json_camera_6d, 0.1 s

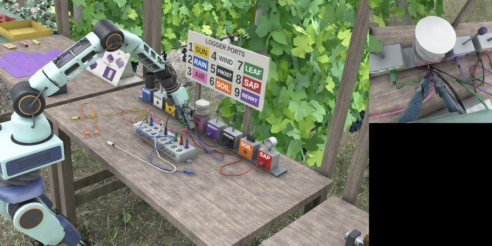R 23 2 1913, 40 81 42, 64 8 -77, 12. Base. Camera 922, 5 -89 -45
{"arm": {"position": [0.023, 0.002, 1.913], "rotation": [0.657, -0.579, 0.482, 0.637, 0.085, -0.766], "gripper": 0.012}, "base": [0.000, 0.000, 0.000]}

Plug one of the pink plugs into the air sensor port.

{"arm": {"position": [0.031, -0.001, 1.917], "rotation": [0.656, -0.581, 0.481, 0.637, 0.085, -0.766], "gripper": 0.000}, "base": [0.000, 0.000, 0.000]}
